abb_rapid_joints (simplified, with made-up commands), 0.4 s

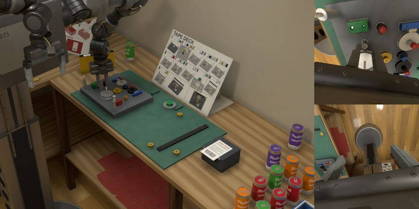R joints 130 6 -86 128 -69 35 -141, 315 -30 534, 0 0 -100, 0 -100 0, 110. L joints -39 80 -87 111 41 -25 45, -108 503 85, 0 0 -100, 43 90 0, 27. Torso joints 928. Base. Camera 1506 -687 1335, -59 57 -57, 70 72 0
T_ROB_R: MoveAbsJ [129.5,6.5,-86.4,127.7,-69.1,35.0,-140.7], v10, fine, tool0;
T_ROB_R: g_MoveTo 110.0;
T_ROB_L: MoveAbsJ [-39.2,79.7,-87.3,111.2,40.6,-24.6,44.6], v10, fine, tool0;
T_ROB_L: g_MoveTo 27.1;
Set_torso [927.9];
Set_base [0.0,0.0,0.0];

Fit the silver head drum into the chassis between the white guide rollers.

T_ROB_R: MoveAbsJ [129.6,6.5,-86.4,127.8,-69.1,35.0,-140.7], v10, fine, tool0;
T_ROB_L: MoveAbsJ [-31.2,92.5,-80.1,114.2,22.7,-20.3,57.0], v300, fine, tool0;
Set_base [0.0,0.2,0.0];
